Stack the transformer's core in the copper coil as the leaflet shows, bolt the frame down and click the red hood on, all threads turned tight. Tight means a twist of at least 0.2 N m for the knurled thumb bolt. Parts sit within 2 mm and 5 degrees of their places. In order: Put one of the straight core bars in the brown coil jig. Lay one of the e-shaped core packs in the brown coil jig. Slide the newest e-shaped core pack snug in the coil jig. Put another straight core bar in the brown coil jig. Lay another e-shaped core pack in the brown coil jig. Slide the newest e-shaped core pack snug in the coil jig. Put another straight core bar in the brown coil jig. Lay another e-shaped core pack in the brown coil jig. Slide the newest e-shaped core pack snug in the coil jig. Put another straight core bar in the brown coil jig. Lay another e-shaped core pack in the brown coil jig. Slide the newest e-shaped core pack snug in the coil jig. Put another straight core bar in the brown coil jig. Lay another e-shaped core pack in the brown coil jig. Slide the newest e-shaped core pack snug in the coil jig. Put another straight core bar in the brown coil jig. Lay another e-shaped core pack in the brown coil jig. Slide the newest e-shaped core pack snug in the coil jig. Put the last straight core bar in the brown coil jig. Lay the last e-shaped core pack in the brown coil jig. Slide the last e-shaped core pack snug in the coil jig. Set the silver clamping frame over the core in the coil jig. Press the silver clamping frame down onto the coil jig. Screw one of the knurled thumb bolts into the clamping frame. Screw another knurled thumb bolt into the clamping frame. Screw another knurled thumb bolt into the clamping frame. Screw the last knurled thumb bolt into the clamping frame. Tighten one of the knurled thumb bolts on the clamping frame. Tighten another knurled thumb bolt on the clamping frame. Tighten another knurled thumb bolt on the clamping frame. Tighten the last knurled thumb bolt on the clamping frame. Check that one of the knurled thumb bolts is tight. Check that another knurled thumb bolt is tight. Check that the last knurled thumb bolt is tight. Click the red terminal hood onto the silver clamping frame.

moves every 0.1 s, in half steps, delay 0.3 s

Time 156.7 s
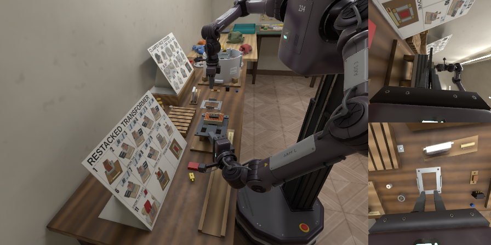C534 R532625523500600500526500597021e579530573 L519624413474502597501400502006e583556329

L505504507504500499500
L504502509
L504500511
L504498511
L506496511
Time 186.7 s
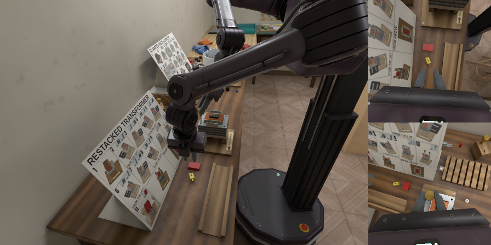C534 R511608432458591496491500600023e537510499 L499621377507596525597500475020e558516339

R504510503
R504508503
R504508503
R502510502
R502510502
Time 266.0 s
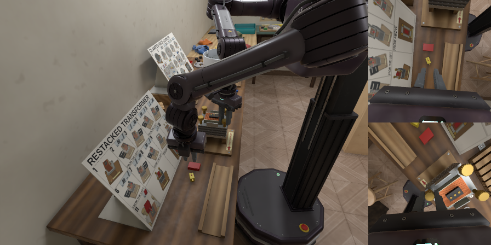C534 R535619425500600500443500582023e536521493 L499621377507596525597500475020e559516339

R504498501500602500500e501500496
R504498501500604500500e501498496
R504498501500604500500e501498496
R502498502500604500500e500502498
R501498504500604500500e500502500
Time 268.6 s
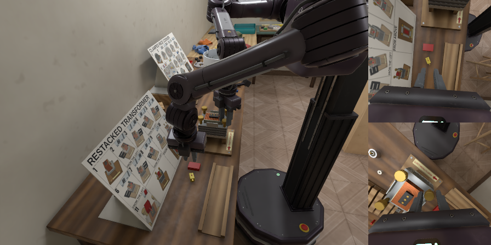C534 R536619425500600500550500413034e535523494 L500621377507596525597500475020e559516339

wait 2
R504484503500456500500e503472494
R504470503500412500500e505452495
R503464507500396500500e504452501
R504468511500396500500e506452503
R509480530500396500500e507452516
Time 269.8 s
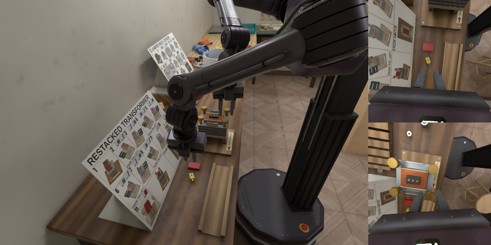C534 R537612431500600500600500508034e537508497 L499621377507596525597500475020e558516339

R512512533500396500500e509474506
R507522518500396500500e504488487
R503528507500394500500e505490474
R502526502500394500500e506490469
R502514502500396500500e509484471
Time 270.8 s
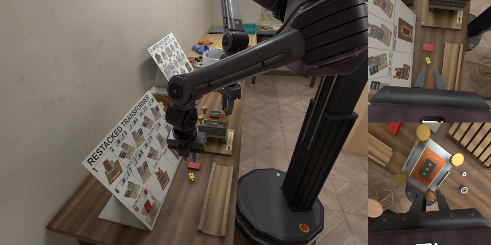C534 R540618445500600500451500587034e542494497 L499621377507596525597500475020e558516339

R502498502500396500500e500500498
R501498504500396502500e498504502
R502498502500396500500e498502500
R502500500500394500500e498504500
R502500500500394500500e498502498
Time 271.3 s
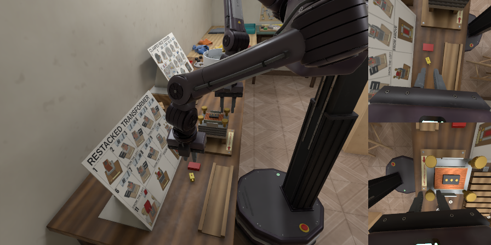C534 R541618445500600500400500505034e545490493 L499621377507596525597500475020e558516339

R502498502500396500500e498502500
R502498502500396500500
R502500502500402500500
R502498502500438500500
hold
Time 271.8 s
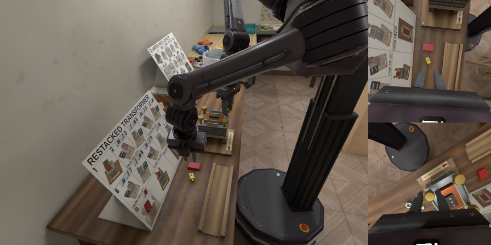C534 R541618445500600500442500419034e545490493 L499621377507596525597500475020e558516339

hold
hold
hold
R504500503500500500483
hold
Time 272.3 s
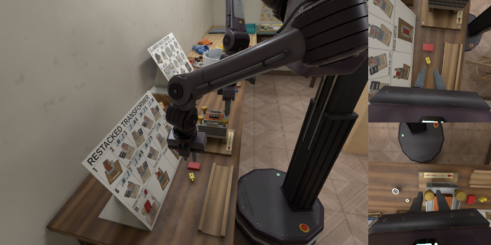C534 R540618445500600500485500401034e547488490 L500621377507596525597500475020e558516339

hold
R502498500
hold
hold
R502498502500508502500
R502498502500544502500
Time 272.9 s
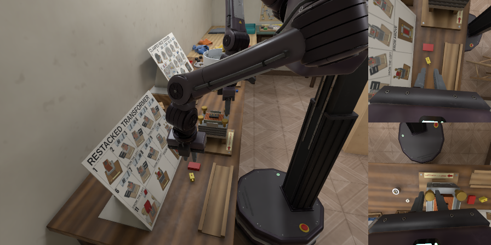C534 R541618445500600500485500401025e547488490 L499621377507596525597500475020e558516339

R502498502500584500500
R502498502498604500500
R502498502498606500500
R502498502500606500500
R502498502500606500500e486528522
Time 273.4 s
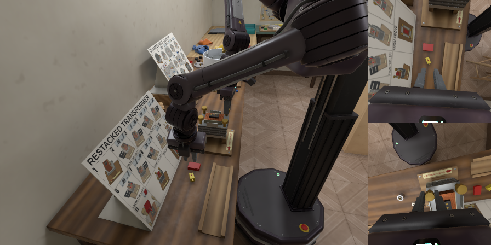C534 R541618445500600500453500412024e545490493 L499621377507596525597500475020e558516339

R504498503500606500500
R504498503500606500500
R504498503500606500500
R504498503500608500500
R504498503500606500500e491528517
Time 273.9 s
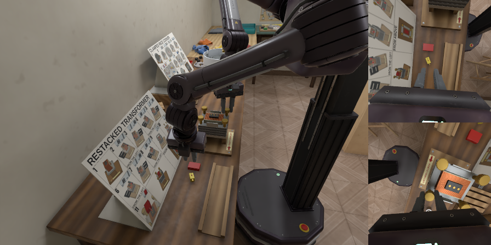C534 R540618445500600500400500493024e540498500 L499621377507596525597500475020e558516339

R506498503500606500500
R506498503500606500500
R506498503500606500500
R506498503500606500500e496526511
R506498501500606500500
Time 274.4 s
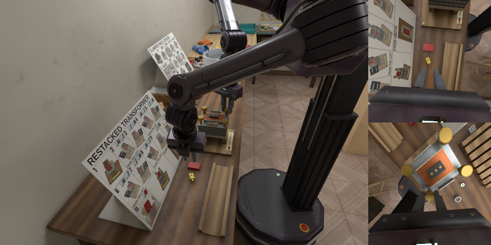C534 R540618445500600500442500581024e537507506 L499621377507596525597500475020e559516339

R506498501500606500500
R506498501500606500500
R506498501498606500500e498526512
R506498501498606500500
R504498501500606500500
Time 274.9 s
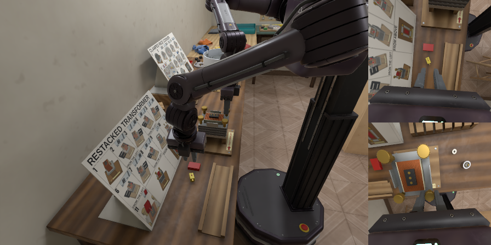C534 R540618445500600500538500592024e536515510 L499621377507596525597500475020e559516339

R504498501500606500500e499506496
R504498499498606500500e500496498
R504498499498606500500e500496498
R504498501498606500500e500498498
R504498501500606500500
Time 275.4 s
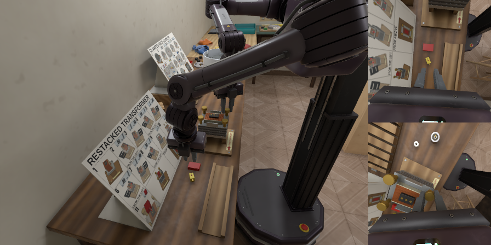C534 R540618445500600500599500516024e535521512 L499621377507596525597500475020e559516339

R502498500500606500500
R502498500498600500500e501524508 Le495502507
R502498500498562500500
R502498500500522500500
hold
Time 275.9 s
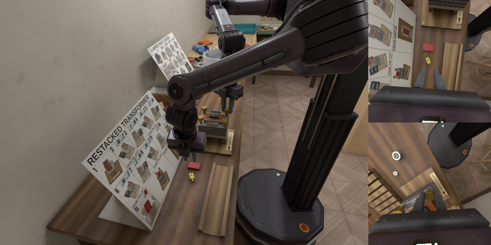C534 R541618445500600500566500425024e535523513 L499621377507596525597500475020e558516340

hold
R502498500498500500510
R502498500498500500509
hold
hold
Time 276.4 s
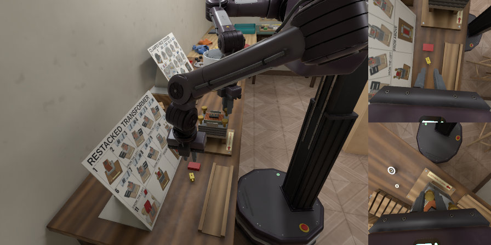C534 R541618445500600500543500410024e535525513 L499621377507597525597500475020e558515340

hold
hold
R501500504500492502500
R503500505500454502500
R504498503500414500500
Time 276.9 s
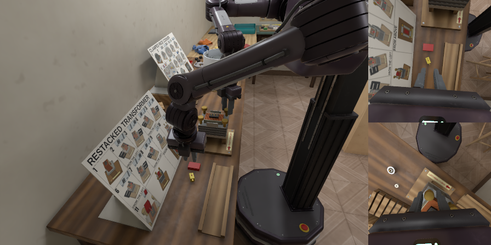C534 R541618445500600500543500410034e535525513 L499621377507596525597500475020e558515340

R502498500500396500500e501474486
R502498500500394500500
R504498503500394500500
R504500503500394500500e502472488
R502500502500394500500
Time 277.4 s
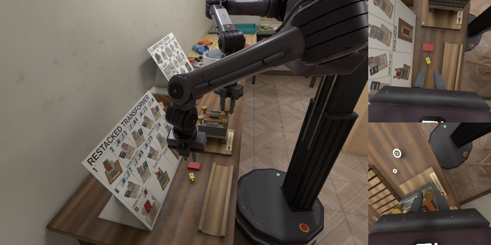C534 R540618445500600500583500445033e535521512 L499621377507597525597500475020e558515340

R502498502500394502500
R502498502500394502500e505468485
R502498502500394500500
R502498502500394500500
R502498500500394500500
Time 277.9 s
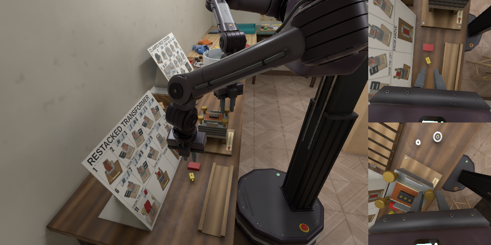C534 R541618445500600500591500542033e536514510 L499621377507596525597500474020e558516340

R502498502500394500500e508468479
R504500503500394500500
R504498503500394500500
R502498502500394500500e510470479
R500498502498394500500
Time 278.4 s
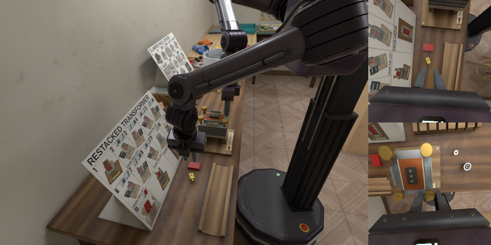C534 R540618445500600500513500599033e538505505 L499621377507596525597500475020e558516340

R502500502498392500500
R504500503500394500500e516470470
R502498500500394502500
R502498500500394500500
R502498502500394500500e509486485
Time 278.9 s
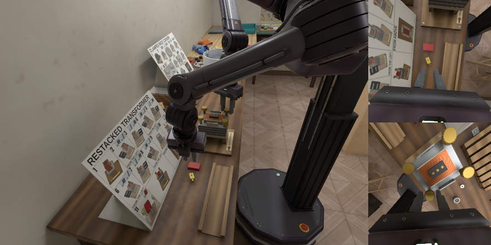C534 R541618445500600500422500563033e541497500 L499621377507596525597500475020e558515340

R502498502500394500500e503494492
R504498503500394500500e498502500
R502500502500394500500e500500498
R502500502500394500500e500502498
R502498500500394500500
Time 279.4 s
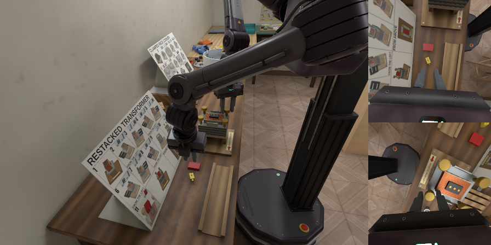C534 R541618445500600500406500467033e544491494 L500621377507596525597500475020e558515340

R502498500500400500500
R502498502500438500500
hold
R501500504500498500500
hold
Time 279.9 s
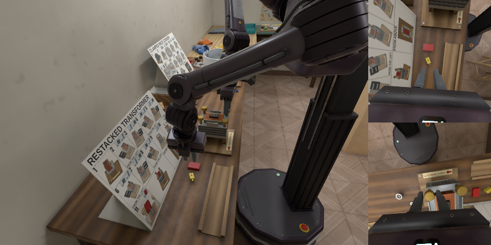C534 R540618445500600500476500403033e546489491 L499621377507596525597500475020e558516340

R502498502500500500484
hold
hold
hold
hold
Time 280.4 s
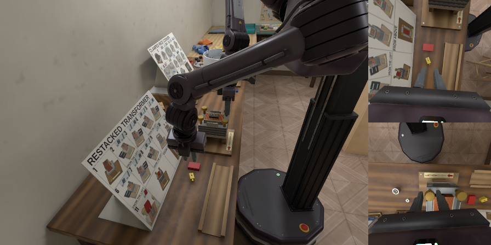C534 R540618445500600500485500401033e547488491 L499621378507597525597500475020e558516340

hold
R504500503500508500493
R504500503500546500500
R504500503500586500500
R504500503500602500500
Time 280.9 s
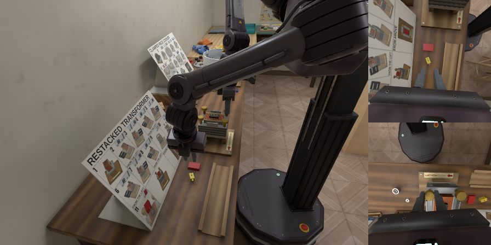C534 R540618445500600500484500401024e547488491 L499621377507596525597500475020e558516340

R504500503498606500500
R504500503500606500500
R504500503500606500500e484530519
R504500503500606500500
R504500503500606500500
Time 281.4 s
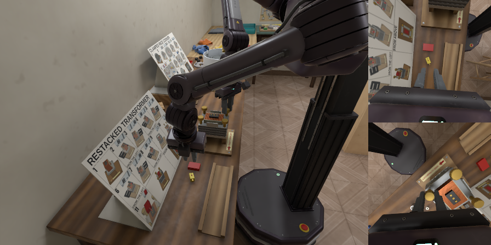C534 R540618445500600500416500446024e542494497 L499621377507596525597500475020e558516340

R504500503500606500500
R504500503500606500500
R504500503500606500500e491530517
R504500503500606500500
R504500503500606500500
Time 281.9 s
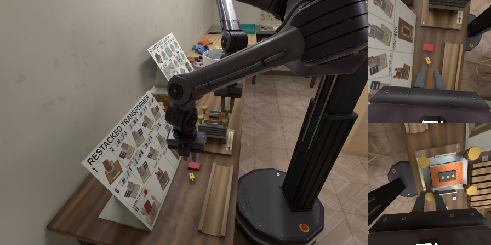C534 R540618445500600500409500542024e539502503 L499621377507596525597500475020e558515340

R504500503500606500500
R504500501500606500500e494530511
R504500501500606500500
R504500501500608500500
R504500501500606500500e498526512
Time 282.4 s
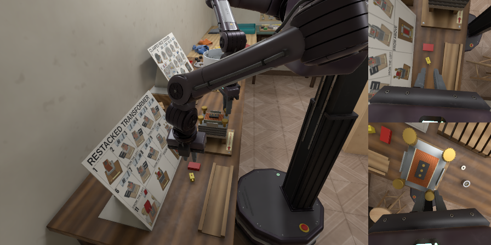C534 R540618445500600500488500599024e536511508 L499621377507596525597500475020e558515340

R504500501500606500500
R504500501500606500500
R504500501500606500500
R504500501500606500500e498502500
R504500501500606500500e500496498 Le493502505
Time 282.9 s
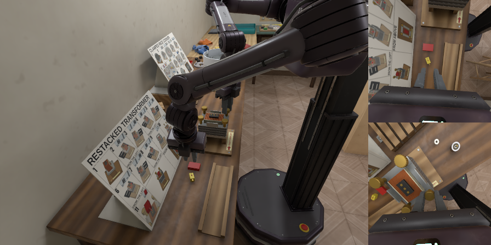C534 R540618445500600500578500562024e536519512 L499621377507596525597500475020e559516339

R504500501500606500500e500496500
R504500501500606500500e500500502
R504500501500606500500
R504500501500608500500e499524504
R504500501500600500500
